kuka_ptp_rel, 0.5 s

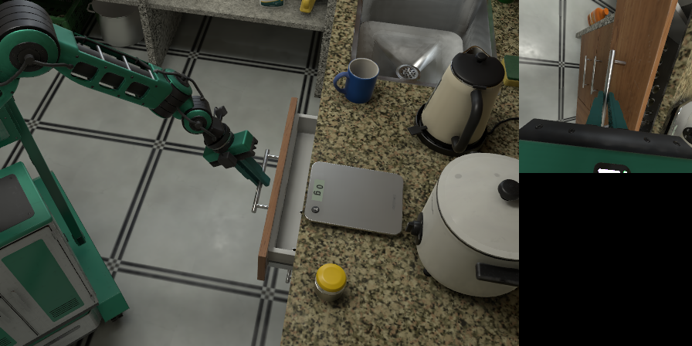R joints -82 49 -4 92 18 8 -63, 517 692 25, 41 41 -81, 57 57 58, 12. Camera 1153 221 1161, -47 34 -81, 56 83 2

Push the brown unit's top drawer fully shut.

PTP_REL {A1 1.56, A2 6.43, A3 -2.05, A4 -11.51, A5 -0.12, A6 0.14, A7 -2.43}
GRIP(0.0)
